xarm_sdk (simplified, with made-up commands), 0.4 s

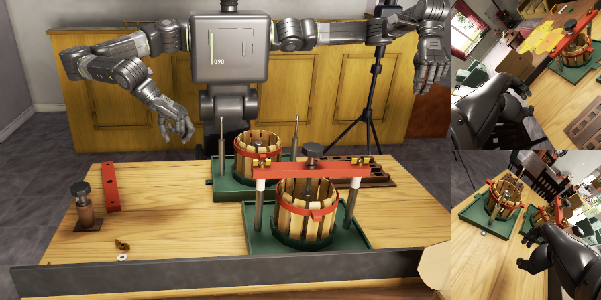R 406 -186 228, 0 1 -100, 12 99 1, 33, tips 15 23 125, 24 71 125, 6 71 125, -10 40 66, -22 39 60. L 419 506 370, 0 0 -100, -96 26 0, 19, tips 15 -29 125, 24 -64 126, 7 -64 126, -10 -40 66, -21 -39 60. Base. Camera 1340 -110 674, -88 7 -46, 7 100 0
right.set_servo_cartesian([405.9, -186.3, 228.2, 179.5, 0.0, 173.2])
right.set_gripper_position(292)
right.move_thumb(15.0, 22.9, 124.6)
right.move_index(23.6, 70.9, 125.1)
right.move_middle(6.0, 70.7, 125.3)
right.move_ring(-10.0, 40.3, 66.4)
right.move_little(-21.7, 39.0, 59.9)
left.set_servo_cartesian([418.5, 505.6, 370.2, -179.8, 0.0, -105.2])
left.set_gripper_position(173)
left.move_thumb(14.5, -29.4, 124.6)
left.move_index(23.7, -63.8, 125.8)
left.move_middle(6.6, -64.0, 125.9)
left.move_ring(-9.6, -39.8, 65.7)
left.move_little(-21.3, -39.0, 59.7)
base.move(0.0, 0.0, 0.0)

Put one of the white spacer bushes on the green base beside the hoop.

right.set_servo_cartesian([414.7, -300.9, 195.3, 179.8, 0.0, 170.6])
right.set_gripper_position(294)
right.move_thumb(15.2, 22.6, 124.7)
right.move_index(23.7, 71.1, 125.1)
right.move_middle(6.0, 71.1, 125.2)
right.move_ring(-9.6, 40.3, 66.3)
right.move_little(-21.5, 39.1, 60.0)
left.set_servo_cartesian([418.6, 505.3, 370.7, -179.8, 0.0, -105.2])
left.move_thumb(14.6, -29.3, 124.7)
left.move_index(23.7, -63.9, 125.8)
left.move_ring(-9.6, -39.7, 65.7)
left.move_little(-21.1, -39.0, 59.8)
